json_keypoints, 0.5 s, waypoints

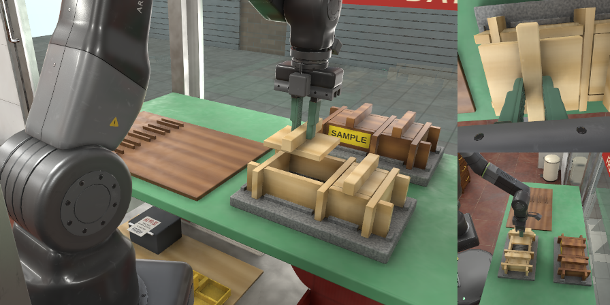R 398 -304 146, 0 0 -100, -49 -87 0, 19. Base. Camera -330 -223 431, 90 7 -42, 8 -100 1
{"arm": {"points": [397.8, -304.1, 265.6, 407.3, -286.7, 145.6, 387.9, -320.8, 145.5]}, "base": [0.0, 0.0, 0.000]}

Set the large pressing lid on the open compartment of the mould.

{"arm": {"points": [384.7, -313.4, 246.4, 389.0, -304.8, 126.4, 379.0, -322.3, 126.5]}}
